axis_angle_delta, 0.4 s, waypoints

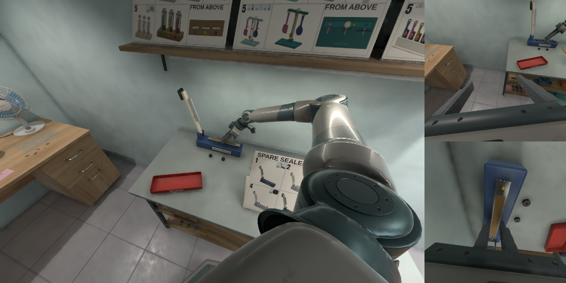R 644 -521 90, 45 30 -84, -56 83 0, 25. L 535 384 343, 57 -52 -64, -62 -78 9, 128. Base. Head -36 43. Camera 121 -49 733, 59 -43 -68, -59 -81 0

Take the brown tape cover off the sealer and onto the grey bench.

right position: 0.0 0.0 0.6; rotation: 0.53 0.42 -0.74 0.4; gripper: 1.5
left position: 0.0 0.0 0.0; rotation: 0.04 -1.00 -0.02 0.1
base: 0.0 0.0 0.1
